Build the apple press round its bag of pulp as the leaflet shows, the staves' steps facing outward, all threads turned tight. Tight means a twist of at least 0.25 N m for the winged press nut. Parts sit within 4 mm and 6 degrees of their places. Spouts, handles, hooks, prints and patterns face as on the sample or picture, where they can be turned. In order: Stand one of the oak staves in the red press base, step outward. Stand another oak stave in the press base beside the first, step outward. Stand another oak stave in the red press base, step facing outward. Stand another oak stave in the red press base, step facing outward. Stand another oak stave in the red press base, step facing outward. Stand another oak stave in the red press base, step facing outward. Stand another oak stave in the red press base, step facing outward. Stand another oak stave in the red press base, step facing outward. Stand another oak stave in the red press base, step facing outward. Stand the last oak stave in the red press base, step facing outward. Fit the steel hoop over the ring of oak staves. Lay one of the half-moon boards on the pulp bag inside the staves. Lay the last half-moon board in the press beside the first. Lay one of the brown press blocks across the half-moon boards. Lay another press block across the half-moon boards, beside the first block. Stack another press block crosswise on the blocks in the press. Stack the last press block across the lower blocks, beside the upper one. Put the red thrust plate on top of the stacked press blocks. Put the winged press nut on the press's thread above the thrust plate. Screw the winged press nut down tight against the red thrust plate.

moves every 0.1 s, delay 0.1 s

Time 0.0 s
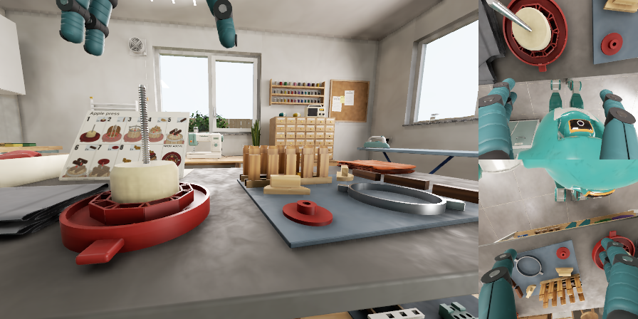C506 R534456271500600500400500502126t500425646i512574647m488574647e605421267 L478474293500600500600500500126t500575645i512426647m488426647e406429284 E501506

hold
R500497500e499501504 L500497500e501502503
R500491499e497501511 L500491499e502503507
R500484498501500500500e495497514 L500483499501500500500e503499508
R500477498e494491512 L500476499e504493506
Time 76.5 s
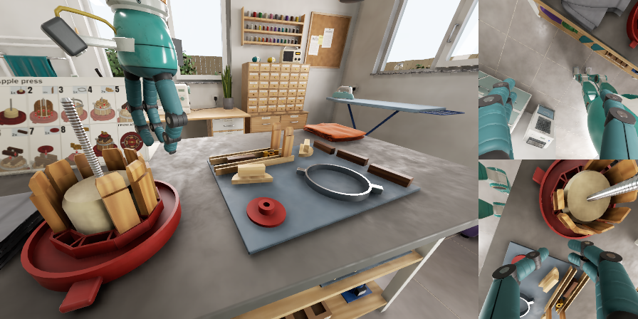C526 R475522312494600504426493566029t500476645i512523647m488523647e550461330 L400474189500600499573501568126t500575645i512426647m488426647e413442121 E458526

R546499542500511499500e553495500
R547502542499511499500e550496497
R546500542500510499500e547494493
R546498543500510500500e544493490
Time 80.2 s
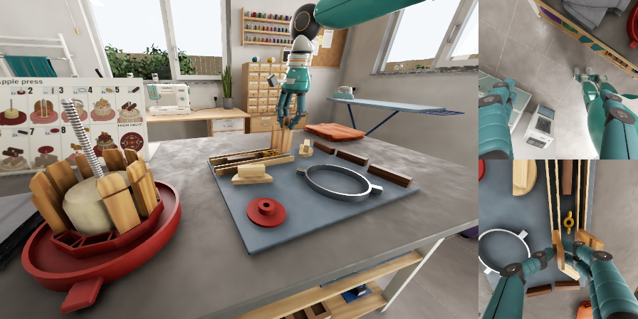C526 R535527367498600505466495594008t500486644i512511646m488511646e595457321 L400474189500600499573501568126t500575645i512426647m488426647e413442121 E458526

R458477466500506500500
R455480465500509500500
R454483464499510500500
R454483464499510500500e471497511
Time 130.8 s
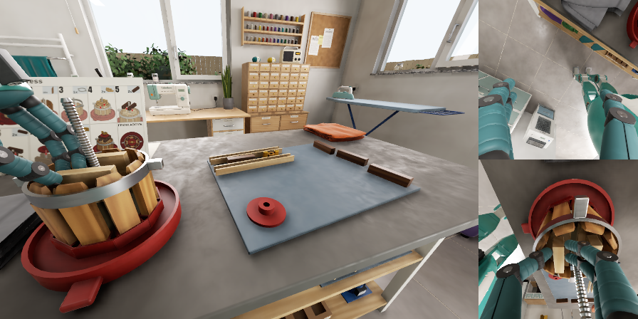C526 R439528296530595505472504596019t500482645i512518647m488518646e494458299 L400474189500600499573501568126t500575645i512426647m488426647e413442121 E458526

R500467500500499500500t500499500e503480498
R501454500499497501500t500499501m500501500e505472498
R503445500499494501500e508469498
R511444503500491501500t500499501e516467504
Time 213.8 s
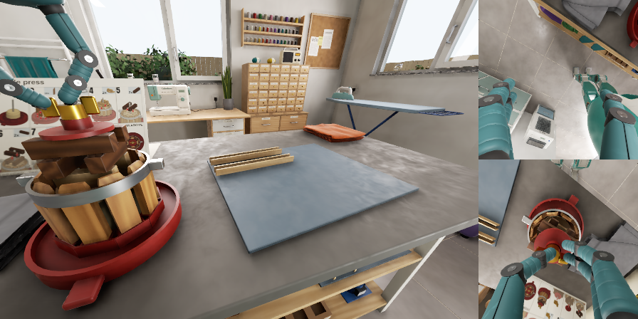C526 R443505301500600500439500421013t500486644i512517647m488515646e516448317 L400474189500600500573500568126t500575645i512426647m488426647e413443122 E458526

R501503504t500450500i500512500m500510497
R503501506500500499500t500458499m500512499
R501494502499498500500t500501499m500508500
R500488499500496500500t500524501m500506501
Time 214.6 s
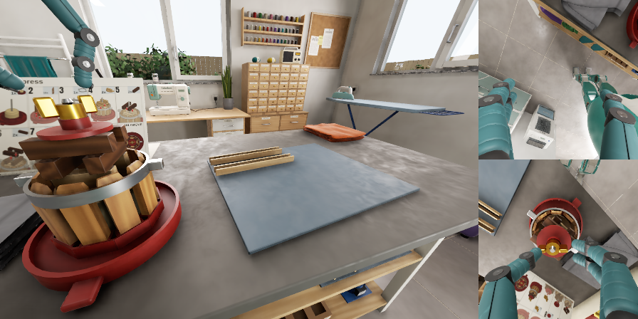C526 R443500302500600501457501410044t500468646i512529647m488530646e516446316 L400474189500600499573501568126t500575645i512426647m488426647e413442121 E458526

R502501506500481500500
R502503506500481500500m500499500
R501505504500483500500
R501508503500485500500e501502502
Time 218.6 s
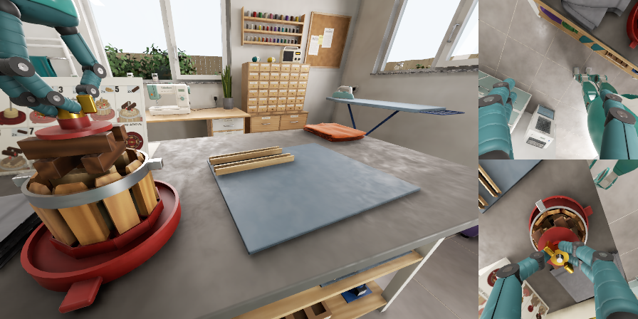C526 R444508304500600500475500403013t500483644i512508642m488519646e517451318 L400474189500600499573501568126t500575645i512426647m488426647e413442121 E458526

R499499497500519500500
R499499497500516500500
R499499497500513500500
R499499497500509500500
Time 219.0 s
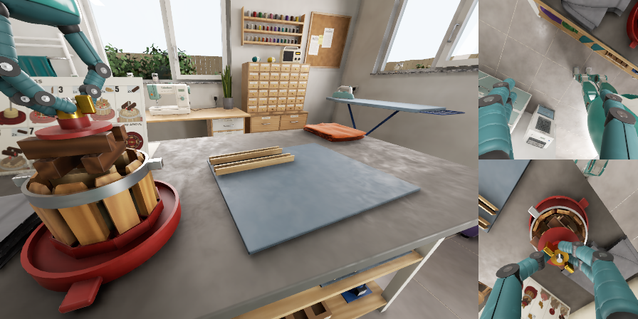C526 R444508304501600500455500411013t500483644i512508642m488519646e517451318 L400474189500600499573501568126t500575645i512426647m488426647e413442121 E458526

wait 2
Rt500520491i500493497m500481493
Rt500507497i500497499m500493498
R499499498t500499500i500501500m500501500
R499499498t500498500i500502500m500502500
Rt500498500i500504500m500504500
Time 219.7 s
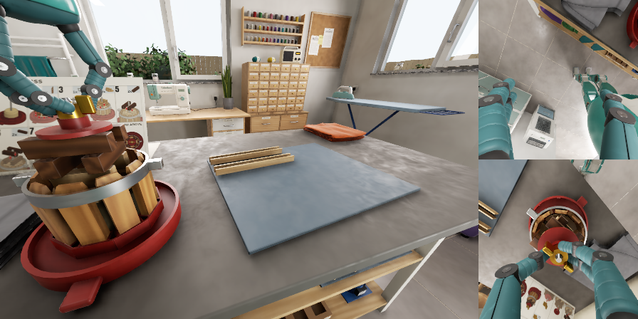C526 R444508304500600500452500412017t500480644i512508643m488520646e517451318 L400474189500600499573501568126t500575645i512426647m488426647e413442121 E458526

Rt500497500i500505501m500504500
Rt500491500i500518502m500510500
Rt500489500i500522503m500507500
Rt500489501i500518503
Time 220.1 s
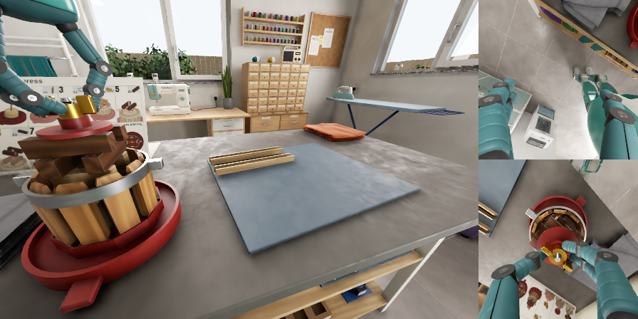C526 R444508303500600500451500413035t500472645i512522644m488528646e517450318 L400474189500600499573501568126t500575645i512426647m488426647e413442121 E458526

Rt500497501i500508502
R500499500i500501501
R500493500t500503500
R501485501
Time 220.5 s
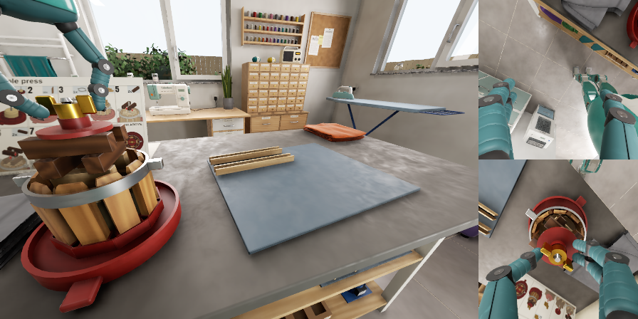C526 R444507303501600500451500413043t500469645i512530646m488529646e517450318 L400474189500600499573501568126t500575645i512426647m488426647e413442121 E458526

R505474502e506485498
R513466505e513480501
R529466512e529482508
R544473517e542487515
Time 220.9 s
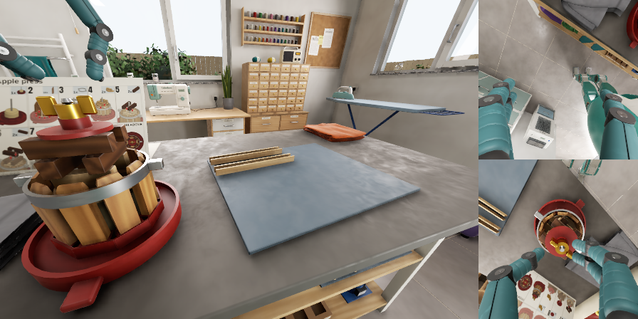C526 R450495306500600500451500413042t500470645i512529646m488529646e523443319 L400474189500600499573500568126t500575645i512426647m488426647e413442121 E458526

R547477518e546489514
R542483516e540493510
R529486511
R518492507
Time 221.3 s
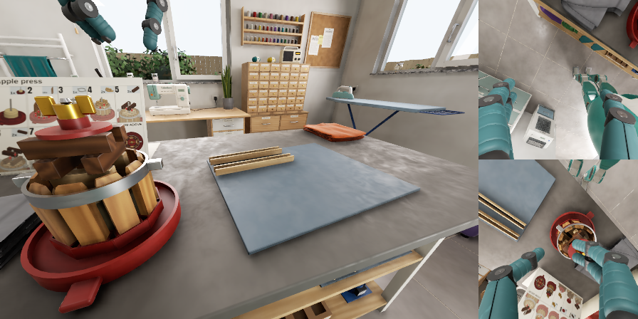C526 R468487313500600500451500413042t500470645i512529646m488529646e540440323 L400474189500600499573501568126t500575645i512426647m488426647e413443121 E458526

R508498504
hold
hold
hold
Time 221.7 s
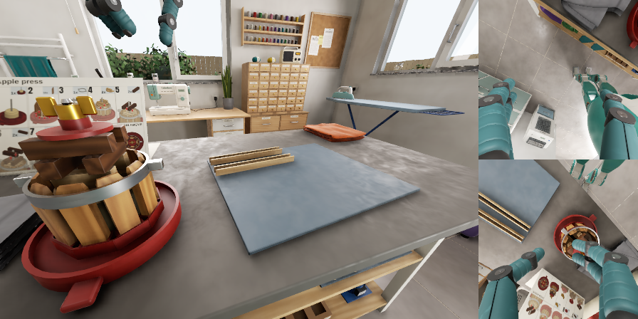C526 R470486314500600500451500413042t500470645i512529646m488529646e542440324 L400474189500600499573501568126t500575645i512426647m488426647e413443121 E458526

hold
hold
hold
hold
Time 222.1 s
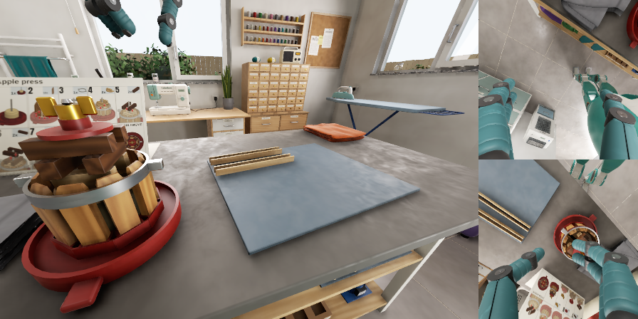C526 R470486314501600500451500413042t500470645i512529646m488529646e542440324 L400474189500600499573501568126t500575645i512426647m488426647e413443121 E458526

hold
hold
hold
hold
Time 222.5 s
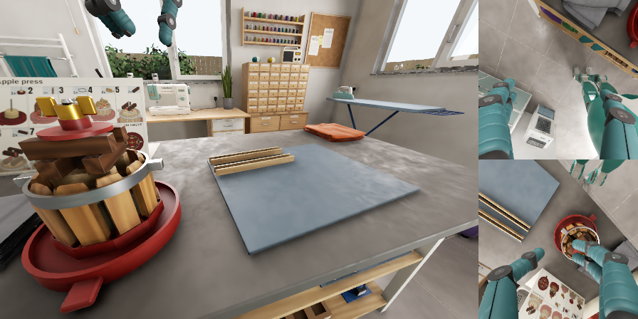C526 R470486314501600500451500413042t500470645i512529646m488529646e542440324 L400474189500600499573501568126t500575645i512426647m488426647e413443121 E458526

done
